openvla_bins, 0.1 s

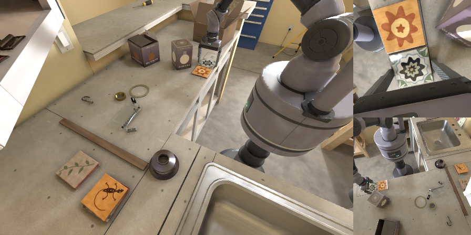R 205 -365 1020, 0 65 76, -88 -36 31, 110. Camera 1472, 0 -65 -76

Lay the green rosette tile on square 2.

128 125 124 128 128 128 255
